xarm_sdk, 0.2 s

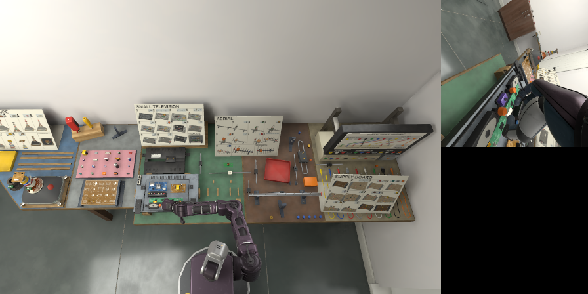R 424 249 874, 47 0 -88, 0 100 1, 12, tips 15 21 90, 15 55 91, 6 37 56, -9 35 49, -19 34 45. Base. Camera 17 -20 2472, 43 -2 -90, -2 -100 1
arm.set_servo_cartesian([424.4, 248.8, 874.3, 179.7, 27.9, 179.7])
arm.set_gripper_position(128)
arm.move_thumb(14.6, 21.4, 90.4)
arm.move_index(14.8, 55.0, 91.4)
arm.move_middle(5.6, 37.3, 56.0)
arm.move_ring(-8.5, 35.0, 49.2)
arm.move_little(-18.8, 34.3, 44.7)
base.move(0.0, 0.0, 0.0)

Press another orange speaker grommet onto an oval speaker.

arm.set_servo_cartesian([423.8, 248.9, 900.1, 179.7, 27.9, 180.0])
arm.set_gripper_position(120)
arm.move_thumb(14.1, 23.0, 90.4)
arm.move_index(14.8, 55.6, 91.4)
arm.move_middle(5.6, 37.3, 61.0)
arm.move_ring(-8.6, 34.0, 51.2)
arm.move_little(-18.8, 34.3, 47.7)
base.move(0.0, 0.1, 0.0)
